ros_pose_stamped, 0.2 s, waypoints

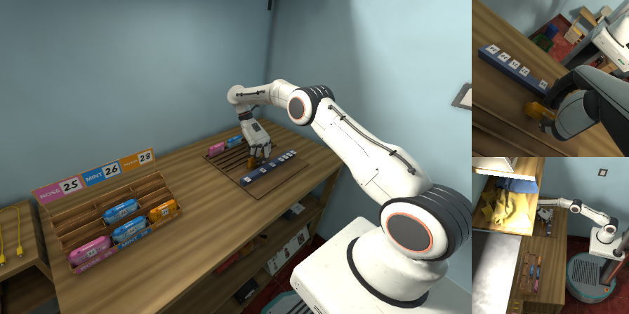R 683 -122 883, 7 1 -100, -99 -13 -7, 32, tips 21 39 177, 34 93 178, 9 93 178, -14 57 94, -31 56 84. Base. Camera 56 459 1493, 65 -48 -59, -57 -82 4
pose: {position: {x: 0.6834, y: -0.1220, z: 0.8833}, orientation: {x: -0.751, y: 0.659, z: -0.023, w: 0.026}}
gripper: {position: 0.0323}
thumb: {thumb_x: 0.0214, thumb_y: 0.0394, thumb_z: 0.1767}
index: {index_x: 0.0335, index_y: 0.0930, index_z: 0.1779}
middle: {middle_x: 0.0089, middle_y: 0.0929, middle_z: 0.1775}
ring: {ring_x: -0.0137, ring_y: 0.0568, ring_z: 0.0941}
little: {little_x: -0.0306, little_y: 0.0559, little_z: 0.0839}
base: {forward: 0.0000, left: 0.0000, turn_left: 0.000}

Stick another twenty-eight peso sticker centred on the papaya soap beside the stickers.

pose: {position: {x: 0.6857, y: -0.1222, z: 0.9024}, orientation: {x: -0.754, y: 0.656, z: -0.023, w: 0.026}}
gripper: {position: 0.0303}
thumb: {thumb_x: 0.0214, thumb_y: 0.0414, thumb_z: 0.1767}
index: {index_x: 0.0335, index_y: 0.0924, index_z: 0.1779}
middle: {middle_x: 0.0089, middle_y: 0.0919, middle_z: 0.1775}
ring: {ring_x: -0.0137, ring_y: 0.0569, ring_z: 0.0942}
little: {little_x: -0.0305, little_y: 0.0558, little_z: 0.0841}
base: {forward: -0.0001, left: 0.0002, turn_left: 0.000}
